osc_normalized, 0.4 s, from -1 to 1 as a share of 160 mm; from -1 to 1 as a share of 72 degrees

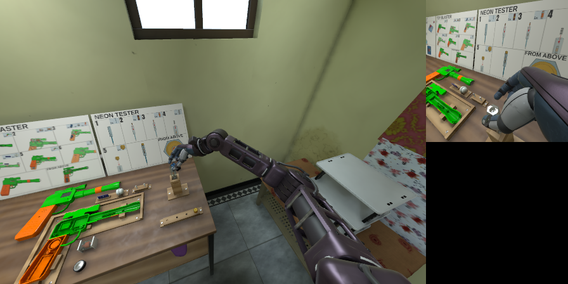R 529 73 171, -36 67 -66, 90 42 -6, 17, tips 13 19 105, 12 62 105, 6 36 61, -8 35 54, -18 33 49. Base. Camera 137 -16 560, 79 -13 -61, -16 -99 0

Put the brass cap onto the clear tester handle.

[-0.046, -0.023, 0.082, 0.000, -0.006, 0.007, 0.63, 0.000, 0.007, 0.000, 0.000, 0.000, 0.000, 0.000, 0.000, 0.000, 0.000, -0.007, 0.007, -0.001, 0.000, 0.013, 0.000, 0.000, 0.000]
